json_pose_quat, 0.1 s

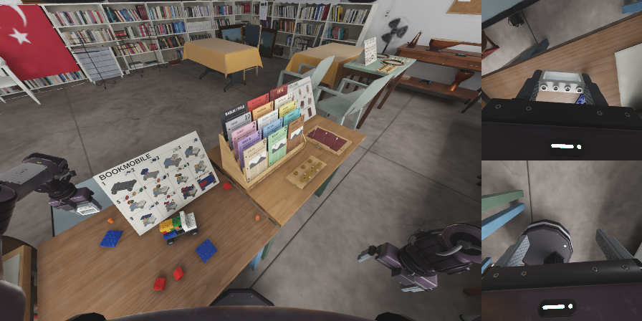R 236 -450 104, -1 0 -100, -63 -77 0, 110. L 463 651 76, 0 0 -100, 26 -96 0, 63. Base. Head 0 46. Camera 135 0 718, 70 0 -72, 0 -100 0
{"right": {"position": [0.236, -0.450, 0.104], "rotation": [0.000, -0.942, 0.337, 0.003], "gripper": 0.110}, "left": {"position": [0.463, 0.651, 0.076], "rotation": [0.002, -0.991, -0.133, 0.000], "gripper": 0.063}, "base": [0.000, 0.000, 0.000], "head": [-0.001, 0.798]}

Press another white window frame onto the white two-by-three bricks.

{"right": {"position": [0.237, -0.450, 0.104]}, "left": {"position": [0.423, 0.638, 0.086], "rotation": [0.000, -0.998, -0.063, 0.001], "gripper": 0.053}, "head": [0.001, 0.800]}
